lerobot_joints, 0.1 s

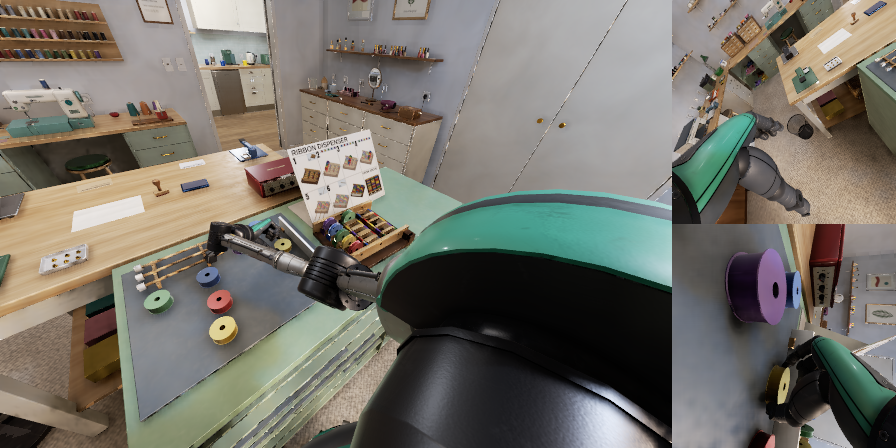R joints 48 10 -31 45 -28 -93 38, 585 -355 23, -46 -56 -69, 78 -62 -1, 33, tips 15 13 124, 15 78 126, 6 45 62, -10 42 56, -22 41 51. L joints -14 86 62 107 90 -98 14, 396 451 455, 0 0 -100, -100 0 0, 96, tips 15 12 123, 21 -106 124, 4 -106 125, -13 -107 122, -28 -104 102. Torso joints 343. Base. Head -48 37. Camera 102 -64 562, 50 -59 -63, -74 -67 4
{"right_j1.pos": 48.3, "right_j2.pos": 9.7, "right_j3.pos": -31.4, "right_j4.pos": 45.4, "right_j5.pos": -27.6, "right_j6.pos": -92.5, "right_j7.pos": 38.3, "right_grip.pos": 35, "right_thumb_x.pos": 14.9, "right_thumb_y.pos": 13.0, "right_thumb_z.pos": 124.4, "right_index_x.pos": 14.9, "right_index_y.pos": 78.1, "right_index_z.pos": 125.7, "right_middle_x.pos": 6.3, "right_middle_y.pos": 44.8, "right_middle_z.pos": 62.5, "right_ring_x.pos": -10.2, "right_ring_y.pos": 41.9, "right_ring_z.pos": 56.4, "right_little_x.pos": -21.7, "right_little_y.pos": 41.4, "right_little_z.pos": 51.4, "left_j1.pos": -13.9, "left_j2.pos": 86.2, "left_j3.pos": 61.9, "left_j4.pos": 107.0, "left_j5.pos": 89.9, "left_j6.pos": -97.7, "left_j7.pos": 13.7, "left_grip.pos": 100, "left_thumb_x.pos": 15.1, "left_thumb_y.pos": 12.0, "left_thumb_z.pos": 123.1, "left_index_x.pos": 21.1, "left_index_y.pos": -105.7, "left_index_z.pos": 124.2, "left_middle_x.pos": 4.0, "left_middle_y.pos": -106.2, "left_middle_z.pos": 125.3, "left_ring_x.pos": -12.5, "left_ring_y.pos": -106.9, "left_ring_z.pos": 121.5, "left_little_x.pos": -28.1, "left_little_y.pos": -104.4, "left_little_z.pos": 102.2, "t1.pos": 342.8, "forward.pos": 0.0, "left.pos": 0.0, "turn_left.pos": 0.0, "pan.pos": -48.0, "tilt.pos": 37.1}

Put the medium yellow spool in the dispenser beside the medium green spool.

{"right_j1.pos": 47.9, "right_j2.pos": 10.3, "right_j3.pos": -31.2, "right_j4.pos": 47.9, "right_j5.pos": -27.5, "right_j6.pos": -93.9, "right_j7.pos": 37.2, "right_grip.pos": 19, "right_thumb_x.pos": 15.3, "right_thumb_y.pos": 25.3, "right_thumb_z.pos": 123.2, "right_index_x.pos": 15.9, "right_index_y.pos": 66.1, "right_index_z.pos": 124.3, "right_middle_x.pos": 6.4, "right_middle_y.pos": 45.0, "right_middle_z.pos": 62.3, "right_ring_x.pos": -10.6, "right_ring_y.pos": 42.3, "right_ring_z.pos": 56.2, "right_little_x.pos": -21.3, "right_little_y.pos": 41.4, "right_little_z.pos": 51.2, "left_j1.pos": -13.9, "left_j2.pos": 86.2, "left_j3.pos": 61.9, "left_j4.pos": 107.1, "left_j5.pos": 89.9, "left_j6.pos": -97.8, "left_j7.pos": 13.7, "left_grip.pos": 100, "left_thumb_x.pos": 15.1, "left_thumb_y.pos": 12.0, "left_thumb_z.pos": 123.1, "left_index_x.pos": 21.1, "left_index_y.pos": -105.7, "left_index_z.pos": 124.2, "left_middle_x.pos": 4.0, "left_middle_y.pos": -106.2, "left_middle_z.pos": 125.3, "left_ring_x.pos": -12.5, "left_ring_y.pos": -106.9, "left_ring_z.pos": 121.5, "left_little_x.pos": -28.1, "left_little_y.pos": -104.4, "left_little_z.pos": 102.2, "t1.pos": 342.8, "forward.pos": 0.0, "left.pos": 0.1, "turn_left.pos": 0.0, "pan.pos": -47.9, "tilt.pos": 37.1}
